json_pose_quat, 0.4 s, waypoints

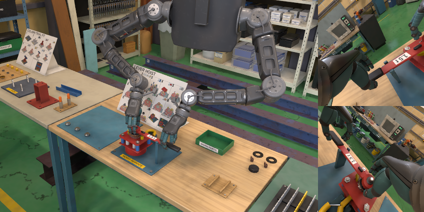R 383 -212 134, 3 2 -100, 99 10 3, 57, tips 15 11 124, 23 83 126, 7 83 126, -10 40 66. L 450 -13 135, 1 -1 -100, -95 32 -1, 41, tips 15 -19 124, 24 -75 125, 6 -75 126, -10 -40 66. Base. Camera 1581 371 947, -83 -32 -46, -37 93 2
{"right": {"position": [0.383, -0.212, 0.134], "rotation": [0.004, 0.671, 0.741, 0.018], "gripper": 0.057, "thumb": [0.015, 0.011, 0.124], "index": [0.023, 0.083, 0.126], "middle": [0.007, 0.083, 0.126], "ring": [-0.010, 0.040, 0.066]}, "left": {"position": [0.450, -0.013, 0.135], "rotation": [0.001, 0.584, -0.812, 0.007], "gripper": 0.041, "thumb": [0.015, -0.019, 0.124], "index": [0.024, -0.075, 0.125], "middle": [0.006, -0.075, 0.126], "ring": [-0.010, -0.040, 0.066]}, "base": [0.000, 0.000, 0.000]}

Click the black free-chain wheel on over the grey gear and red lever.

{"right": {"position": [0.374, -0.261, 0.180], "rotation": [0.025, 0.630, 0.775, -0.029], "middle": [0.006, 0.083, 0.126], "ring": [-0.010, 0.041, 0.065]}, "left": {"position": [0.424, 0.055, 0.163], "rotation": [0.004, 0.621, -0.784, 0.008], "gripper": 0.053, "thumb": [0.015, -0.013, 0.124], "index": [0.024, -0.081, 0.125], "middle": [0.006, -0.081, 0.125], "ring": [-0.010, -0.041, 0.065]}}
